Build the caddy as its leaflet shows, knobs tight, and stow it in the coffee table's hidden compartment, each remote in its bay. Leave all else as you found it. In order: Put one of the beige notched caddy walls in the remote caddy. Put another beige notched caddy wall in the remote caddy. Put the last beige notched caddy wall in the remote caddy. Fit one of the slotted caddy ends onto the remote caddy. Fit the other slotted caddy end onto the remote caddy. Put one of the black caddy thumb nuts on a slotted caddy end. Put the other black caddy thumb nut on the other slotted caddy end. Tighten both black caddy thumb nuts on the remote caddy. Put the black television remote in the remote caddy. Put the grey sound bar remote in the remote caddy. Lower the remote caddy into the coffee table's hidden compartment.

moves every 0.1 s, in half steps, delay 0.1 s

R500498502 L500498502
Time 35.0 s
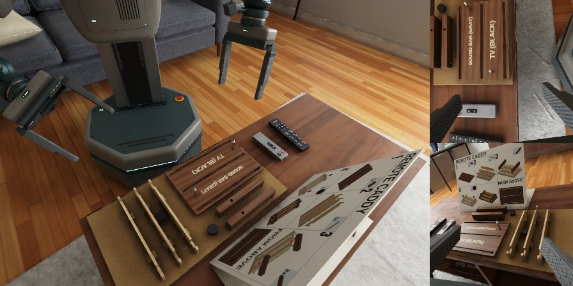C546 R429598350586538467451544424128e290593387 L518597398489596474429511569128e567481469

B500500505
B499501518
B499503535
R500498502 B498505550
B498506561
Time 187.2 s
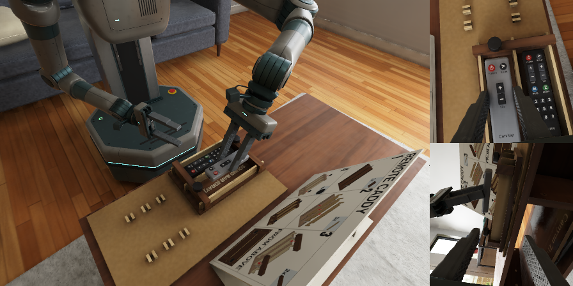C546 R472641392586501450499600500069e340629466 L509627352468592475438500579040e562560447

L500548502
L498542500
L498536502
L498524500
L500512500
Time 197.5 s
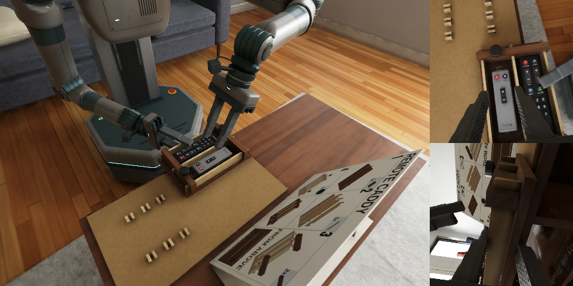C546 R483641379587500450500600500038e352636456 L499617365468591475438500578043e566555453

R500478500496500498500
R500470502494500496490
R498464502
hold
R500478500496500494500
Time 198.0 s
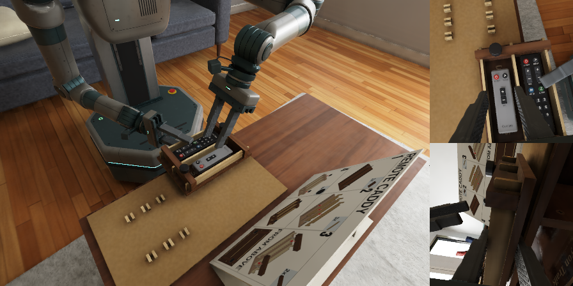C546 R483638379587500450499600499038e353636458 L499617365468591475438500578043e566555453

R500488500496500494504
hold
hold
R500492500498500496490
hold
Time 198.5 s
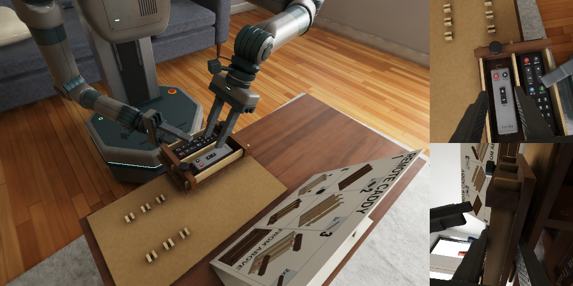C546 R483637379587499450500600498038e353636458 L499617365468591475438500578043e566555453

hold
hold
R498494502498500496504
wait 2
R500494500
R500494500496500496490
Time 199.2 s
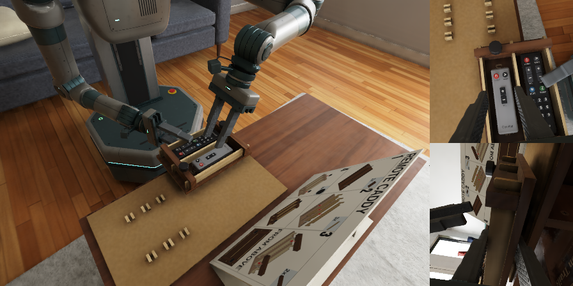C546 R483636379587499450500600498039e353636458 L499617365468591475438500578043e566555453

hold
hold
hold
R500492500498500496504
hold
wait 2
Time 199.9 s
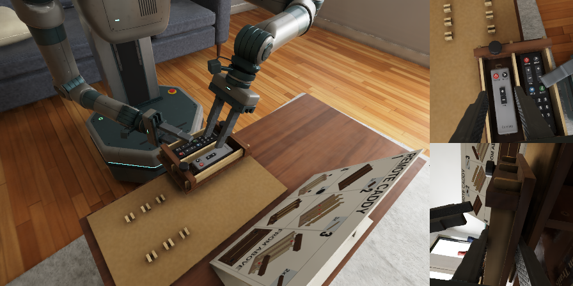C546 R483636379587499450500600498038e353636458 L499617365468591475438500578043e566555453

R500494502498500496490
hold
hold
hold
R498494500498500496504
hold
hold
R500494500498500496490
hold
hold
hold
R500492500498500496504
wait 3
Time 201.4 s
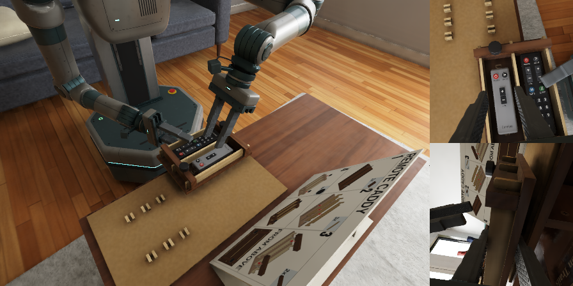C546 R483636378587499450500600498039e353636458 L499617365468591475438500578043e566555453

R498494502498500496490
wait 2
R500494500
R500494500496500496504
hold
R488494502 L510496508500498500503
R464492506 L530494520500492500500
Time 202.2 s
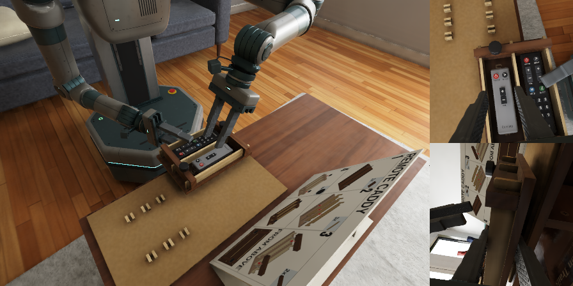C546 R483637379587499450500600498038e353636458 L499617365468591475438500578043e566555453

R434492511498500494490 L560492537500486500500e531488558
R408494515 L589492555500478500500
R392492517 L609490569500472500505
R382494517e366446467 L623490579500468500500
R378494517500500496504e362436459 L629490583500468500500
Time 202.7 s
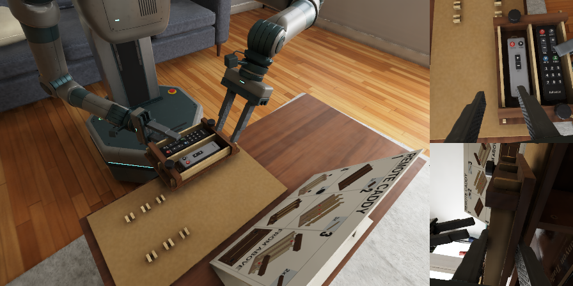C546 R469637381587498450501600498038e334629456 L513616373471591471429500570051e574553470

R376494517e361428449 L631490583500468500500
R378496515e365420441 L631488583500468500505
R378500509498500496490 L631488583500466500500
R382508497 L631490583500466500503
R388522479 L627490581500468500500
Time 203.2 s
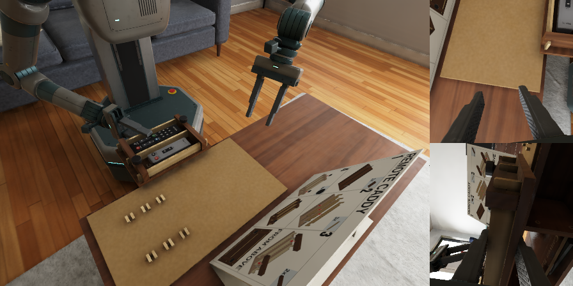C546 R445637384586498450501600498038e308614447 L539614389478591465415500553059e580550495

R394534463 L613492573500472500500
R399544449e441442399 L591492559500478500500
R407554445498500498504e459456406 L562494541500484500500
R417566447e477472418 L536496524e500488530
R436582457e499496434
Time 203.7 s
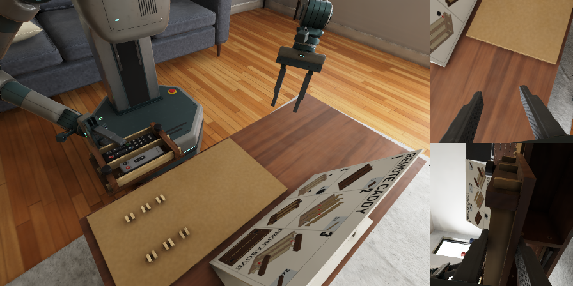C546 R425645377586498450501600499038e296602429 L558613400484591462408500538059e581548511

R460598470496500498490e521522452
R484606478e542546468
R504606478498500498500e556560475
R522592468
R536572456500500498504
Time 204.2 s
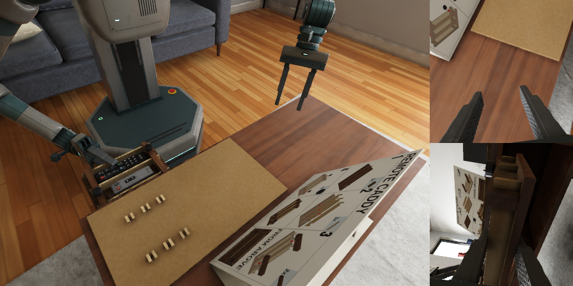C546 R418663372586498450501600498038e300607423 L560613401484591462407500537059e581547511

R545554444
R549542437498500496500
R553536435498500496490
R553532433
R553530435
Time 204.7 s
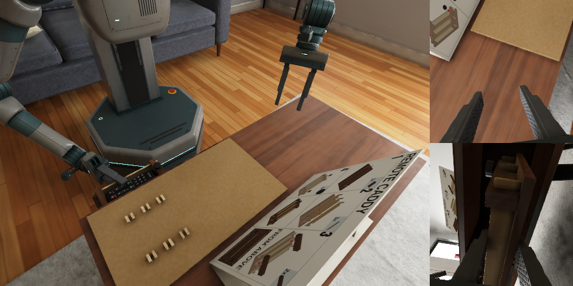C546 R428676360587498450501600498038e314619414 L560613401484591462407500537059e581547511

R551528435
R547524441498500498504e559528449
R541518448
R536512456
R528512466498500496490
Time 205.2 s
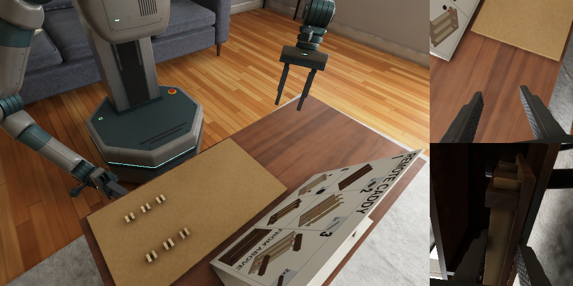C546 R436682349587499450501600499038e322623406 L560613401484591462407500537059e581547511

R520514476
R510516486498502496500
R504514494
R502508500498500498504
hold
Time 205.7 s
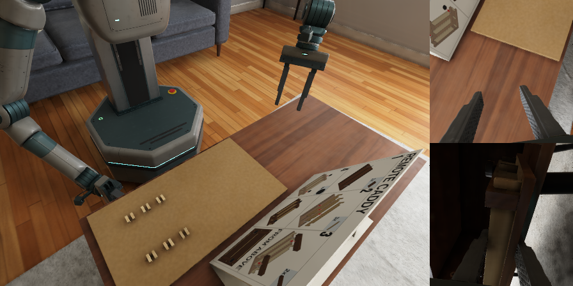C546 R440686344586499450501600499038e328626403 L560613401484591462407500537059e581547511

hold
R500496500
hold
R500496500500500498490
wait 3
R500496500498500498512
hold
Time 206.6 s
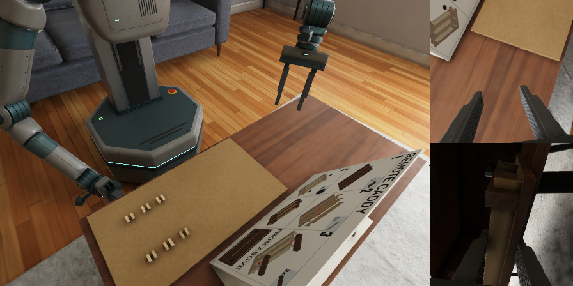C546 R440687344586498450501600499038e329626403 L560613401484591462407500537059e581547511

hold
R498500502500500500500
R498498504
R496498522
R494498542
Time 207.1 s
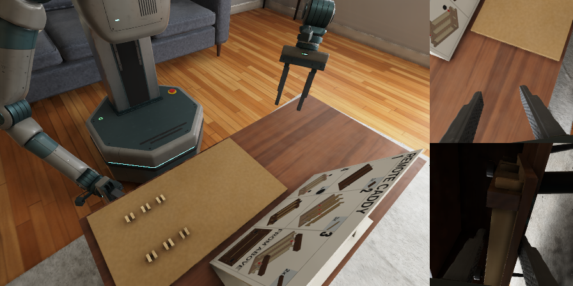C546 R440686345586497450502600498050e329626403 L560613401484591462407500537059e581547511

R491502566502498500500
R491504576502498500490
R495510556
R502514530500500500478
R508510502
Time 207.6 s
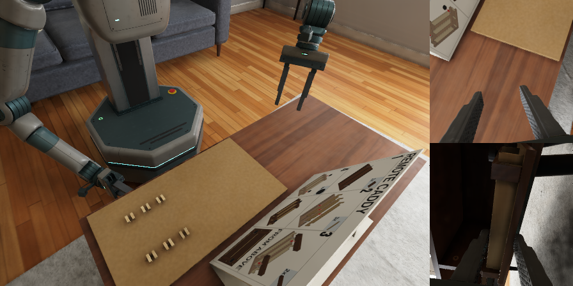C546 R439687355587498450501600499040e326626408 L559613401484591462407500537059e581547511

R512502492500500498497
R510492490
R508484490e500500500
R510480490
R512482484
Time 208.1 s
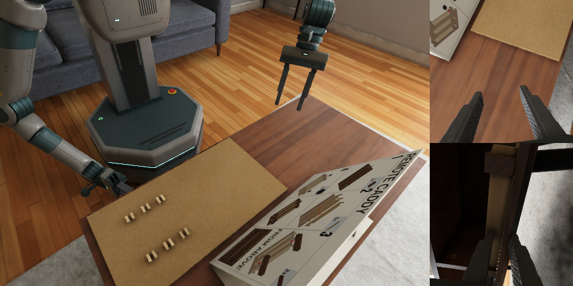C546 R441688355587498450502600499025e328627408 L560613401484591462407500537059e581547511

R518484478
R522490472
R522494472
R522496474
R516496480
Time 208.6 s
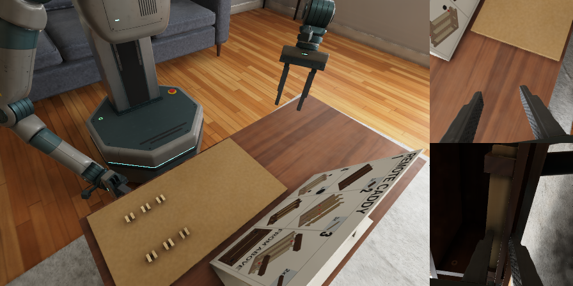C546 R444686351587498450502600499025e329627406 L560613401484591462407500537059e581547511

R510498488498500500500
R502506498
R498512504
R488512514
R480508524
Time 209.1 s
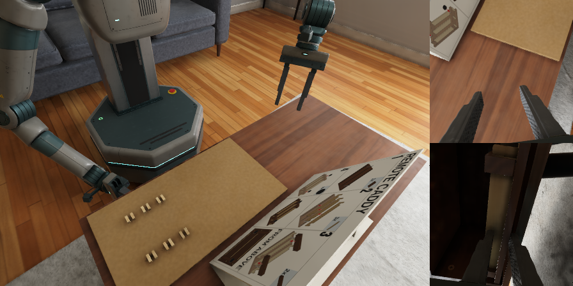C546 R445687349587498450501600499025e331628405 L560613401484591462407500537059e581547511

R480502524
R484500518
hold
hold
hold
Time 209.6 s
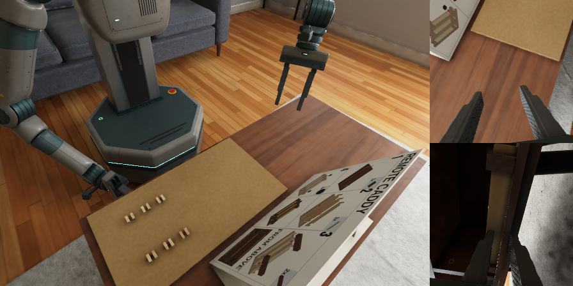C546 R443688352587498450502600499024e330627406 L560613401484591462407500537059e581547511

hold
R500476500502500500500
R502456498502498502500e470484504
R508450492
R514460484502498502500
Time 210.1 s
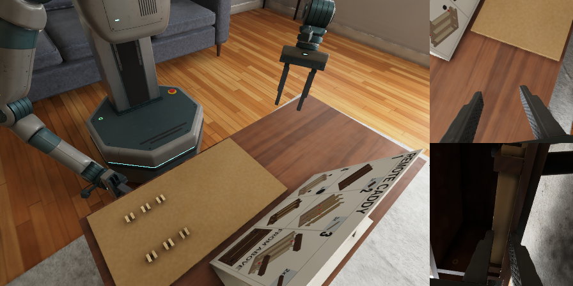C546 R443684352587499450501600499024e328627407 L560613401484591462407500537059e581547511

R518476478
R522482470
R522494474
R522496472
R522496474
